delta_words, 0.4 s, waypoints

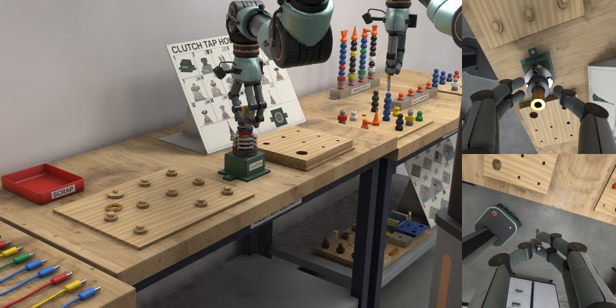R 398 333 1616, 0 100 1, 37 -1 93, 0, tips 0 -8 145, 12 7 147, -12 0 145. L 37 432 1499, 0 100 0, -49 0 87, 45, tips 0 32 146, 12 -30 146, -12 -30 146. Base. Camera 567, 0 33 94, 100 -1 0

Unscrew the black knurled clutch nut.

R right 0t500507497i500489495m500498499 L right 0 tipaway 0 close 10t500492500i500508500m500508500 B500500500
